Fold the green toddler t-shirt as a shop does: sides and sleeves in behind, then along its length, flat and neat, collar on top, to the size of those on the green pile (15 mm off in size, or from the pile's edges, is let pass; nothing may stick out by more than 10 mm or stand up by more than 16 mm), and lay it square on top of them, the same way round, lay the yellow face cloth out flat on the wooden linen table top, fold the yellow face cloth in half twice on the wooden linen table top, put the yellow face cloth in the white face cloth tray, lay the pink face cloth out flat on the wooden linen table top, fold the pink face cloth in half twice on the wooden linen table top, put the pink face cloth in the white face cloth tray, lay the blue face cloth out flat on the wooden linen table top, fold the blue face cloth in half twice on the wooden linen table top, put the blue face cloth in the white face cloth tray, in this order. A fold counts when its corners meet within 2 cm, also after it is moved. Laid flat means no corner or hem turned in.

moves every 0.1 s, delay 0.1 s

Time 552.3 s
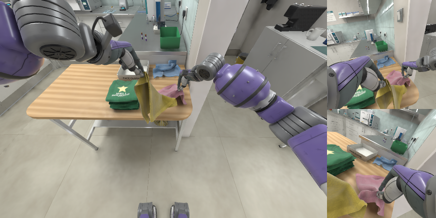C551 R516593360476597501487496599000t516539623i516555624m506545563r490543556e584561283 L475551330543590511506510401000t515456623i516441627m507455563r489457555e385520275 E500552

R508471475500502502500 L496499497
R508472475500502502500 L496498497
R507472476500502501500 L496498497500501501500
R507471476501502501500 L496499497
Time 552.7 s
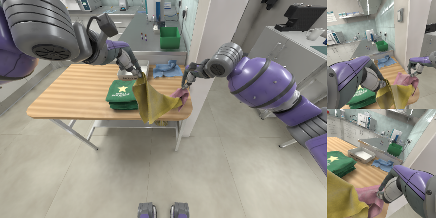C551 R519579349474596503491494599000t516539623i516555624m506545563r490543556e592557278 L473551329542590511506510401000t515456623i516441627m507455563r489457555e383519273 E500552

R506471478501502501500 L496499497
R506472480501502502500 L496499497
R506471481 L496499498
R505473482501501501500 L497499498
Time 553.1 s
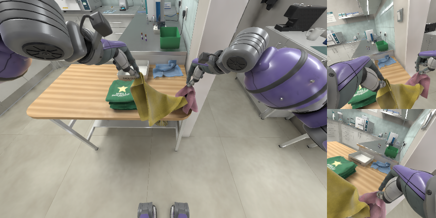C551 R521567340472596506494492600000t516539623i516556624m506545563r490543556e597553276 L472550328541590511505510401000t515456623i516441627m507455563r489457555e382519271 E500552

R506474483502502501500e509486497 L497499498500501501500
R506475484e510486496 L497499497e497496495
R506476484501502501500 L496499497
R505477485501502501500 L497498498
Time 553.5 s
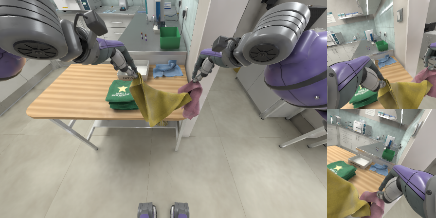C551 R524557333471595509496490599000t516539623i516556624m506545563r490543556e600547275 L470550327541591511504510401000t515456623i516441627m507455563r489457555e381518269 E500552

R504480486501502501500 L497500498
R504481488501501501500 L497499498
R504482489502501501500
R504484489 L498499499
